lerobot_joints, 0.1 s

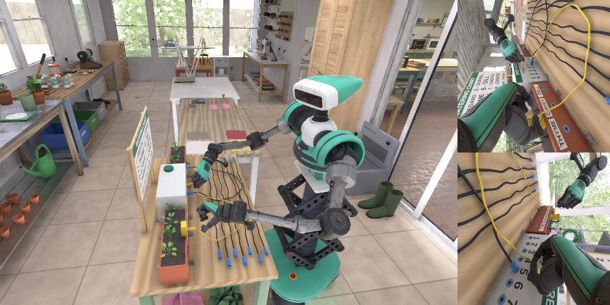R joints 54 18 -44 81 54 -50 -70, 653 1 90, 70 2 -71, -2 100 1, 0, tips 18 40 106, 20 50 107, 6 45 63, -10 43 56, -22 42 51. L joints 45 54 -28 85 95 -56 -101, 629 302 126, 71 0 -70, -1 100 -1, 11, tips 18 -29 106, 17 -65 108, 6 -44 74, -10 -40 66, -22 -40 59. Torso joints 237. Base. Camera 640 1030 864, -14 -86 -49, -99 14 3
{"right_j1.pos": 53.8, "right_j2.pos": 18.5, "right_j3.pos": -44.2, "right_j4.pos": 81.3, "right_j5.pos": 53.5, "right_j6.pos": -50.3, "right_j7.pos": -70.5, "right_grip.pos": 0, "right_thumb_x.pos": 17.9, "right_thumb_y.pos": 40.1, "right_thumb_z.pos": 105.9, "right_index_x.pos": 19.5, "right_index_y.pos": 49.6, "right_index_z.pos": 106.7, "right_middle_x.pos": 6.5, "right_middle_y.pos": 45.1, "right_middle_z.pos": 62.6, "right_ring_x.pos": -9.9, "right_ring_y.pos": 42.9, "right_ring_z.pos": 55.8, "right_little_x.pos": -21.8, "right_little_y.pos": 41.6, "right_little_z.pos": 50.9, "left_j1.pos": 44.6, "left_j2.pos": 53.9, "left_j3.pos": -27.7, "left_j4.pos": 85.1, "left_j5.pos": 94.9, "left_j6.pos": -55.7, "left_j7.pos": -101.1, "left_grip.pos": 11, "left_thumb_x.pos": 17.9, "left_thumb_y.pos": -28.5, "left_thumb_z.pos": 106.2, "left_index_x.pos": 17.4, "left_index_y.pos": -65.1, "left_index_z.pos": 108.1, "left_middle_x.pos": 6.4, "left_middle_y.pos": -43.5, "left_middle_z.pos": 74.2, "left_ring_x.pos": -9.9, "left_ring_y.pos": -40.1, "left_ring_z.pos": 66.1, "left_little_x.pos": -21.8, "left_little_y.pos": -39.6, "left_little_z.pos": 59.0, "t1.pos": 237.2, "forward.pos": 0.0, "left.pos": 0.0, "turn_left.pos": 0.0}

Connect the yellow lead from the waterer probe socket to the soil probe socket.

{"right_j1.pos": 54.2, "right_j2.pos": 18.2, "right_j3.pos": -44.1, "right_j4.pos": 80.3, "right_j5.pos": 53.9, "right_j6.pos": -50.1, "right_j7.pos": -71.1, "right_grip.pos": 1, "right_thumb_x.pos": 21.6, "right_thumb_y.pos": 61.5, "right_thumb_z.pos": 91.2, "right_index_x.pos": 24.3, "right_index_y.pos": 31.4, "right_index_z.pos": 92.2, "right_middle_x.pos": 6.4, "right_middle_y.pos": 44.8, "right_middle_z.pos": 63.2, "right_ring_x.pos": -10.3, "right_ring_y.pos": 42.5, "right_ring_z.pos": 55.8, "right_little_x.pos": -21.3, "right_little_y.pos": 41.1, "right_little_z.pos": 51.1, "left_j1.pos": 44.4, "left_j2.pos": 54.0, "left_j3.pos": -27.9, "left_j4.pos": 85.3, "left_j5.pos": 94.1, "left_j6.pos": -55.0, "left_j7.pos": -99.8, "left_grip.pos": 11, "left_thumb_x.pos": 17.9, "left_thumb_y.pos": -28.3, "left_thumb_z.pos": 106.3, "left_index_x.pos": 17.4, "left_index_y.pos": -65.0, "left_index_z.pos": 108.1, "left_middle_x.pos": 6.4, "left_middle_y.pos": -43.6, "left_middle_z.pos": 74.4, "left_ring_x.pos": -10.0, "left_ring_y.pos": -40.2, "left_ring_z.pos": 65.8, "left_little_x.pos": -21.4, "left_little_y.pos": -39.7, "left_little_z.pos": 58.6, "t1.pos": 237.3, "forward.pos": -0.1, "left.pos": 0.0, "turn_left.pos": 0.0}
